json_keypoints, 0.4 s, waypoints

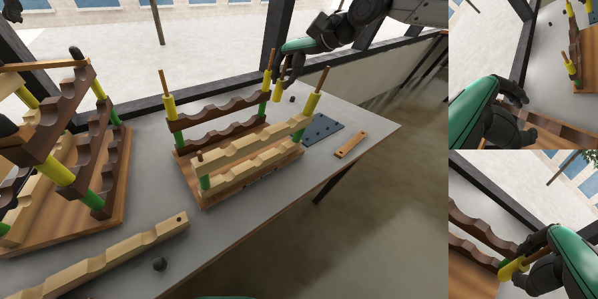R 671 -170 994, 16 8 -98, 84 51 18, 19, tips 15 29 124, 24 62 126, 6 63 125, -10 43 56, -22 41 51. L 491 333 1162, 0 1 -100, -90 43 0, 40, tips 15 -19 124, 23 -74 125, 6 -75 126, -10 -41 66, -22 -39 59. Base. Head 0 30. Camera 202 0 1185, 70 0 -71, 0 -100 0
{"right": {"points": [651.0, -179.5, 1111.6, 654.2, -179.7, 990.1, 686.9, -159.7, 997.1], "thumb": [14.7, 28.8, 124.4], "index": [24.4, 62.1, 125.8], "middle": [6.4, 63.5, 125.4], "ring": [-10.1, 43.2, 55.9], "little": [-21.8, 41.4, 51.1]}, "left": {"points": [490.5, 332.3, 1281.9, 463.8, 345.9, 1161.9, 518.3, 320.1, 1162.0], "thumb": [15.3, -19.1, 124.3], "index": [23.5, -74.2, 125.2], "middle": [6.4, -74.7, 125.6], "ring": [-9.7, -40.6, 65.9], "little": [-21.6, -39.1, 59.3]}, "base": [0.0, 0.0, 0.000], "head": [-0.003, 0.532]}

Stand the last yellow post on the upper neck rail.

{"right": {"points": [574.1, -87.9, 1130.2, 583.9, -84.0, 1010.1, 603.1, -71.4, 1014.4], "thumb": [17.7, 45.8, 119.4], "index": [22.4, 52.1, 122.8], "middle": [5.4, 56.5, 122.4], "ring": [-10.2, 43.5, 55.7], "little": [-21.3, 41.1, 50.8]}, "left": {"points": [489.9, 332.2, 1282.2, 463.6, 345.7, 1162.1, 517.7, 320.0, 1162.3], "thumb": [15.2, -19.1, 124.3], "index": [23.4, -74.0, 125.2], "ring": [-9.7, -40.8, 66.1], "little": [-21.4, -39.5, 58.9]}, "base": [-0.1, 0.0, 0.000], "head": [-0.004, 0.531]}
